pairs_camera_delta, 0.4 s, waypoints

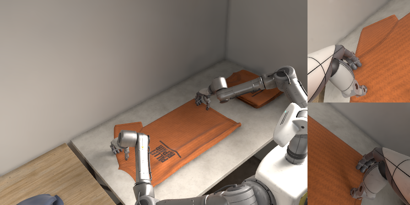R 303 21 1904, 8 79 61, -62 -44 65, 54, tips 13 16 134, 25 86 135, 6 86 135, -11 86 132. L -163 273 1632, 8 79 61, 61 45 -65, 54, tips 13 -16 134, 25 -86 135, 7 -86 135, -11 -86 131. Base. Camera 1195, -8 -80 -60

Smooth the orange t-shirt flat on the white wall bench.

R: position x=+3 y=+5 z=-2 rotation rx=+0.0 ry=+0.0 rz=+0.1 grip=-11 thumb thumb_x=+1 thumb_y=+5 thumb_z=+0 index index_x=+0 index_y=-6 index_z=+0 middle middle_x=+0 middle_y=-6 middle_z=+0 ring ring_x=+0 ring_y=-6 ring_z=+0 | L: position x=+3 y=+4 z=-2 grip=-10 thumb thumb_x=+1 thumb_y=-5 thumb_z=+0 index index_x=+0 index_y=+6 index_z=+0 middle middle_x=+0 middle_y=+4 middle_z=+0 ring ring_x=+0 ring_y=+7 ring_z=+0 | base forward=+0 left=+0 turn_left=+0.0
